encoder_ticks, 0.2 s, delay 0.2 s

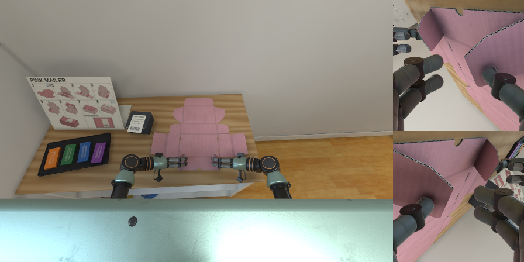R joints -21 11 103 72 -68 -121, 357 -98 77, 28 83 -49, -40 56 73, 41, tips 0 -35 147, 12 23 146, -12 23 146. L joints -20 5 103 66 -70 -121, 358 69 77, 26 -83 -49, 40 56 -73, 40, tips 0 34 147, 12 -23 147, -12 -23 147. Torso joints 824. Base. Head 0 60. Camera 119 0 769, 50 0 -86, 0 -100 0
1807,2173,3215,2869,1279,667,41,0,-35,147,12,23,146,-12,23,146,1817,2110,3218,2804,1248,673,40,0,34,147,12,-23,147,-12,-23,147,824,0,0,2048,2048,2727

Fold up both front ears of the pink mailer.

1789,2070,3186,2770,1329,577,37,0,-30,147,12,23,146,-12,23,146,1798,2013,3179,2714,1308,573,38,0,31,146,12,-24,147,-12,-24,147,825,0,0,2048,2049,2727
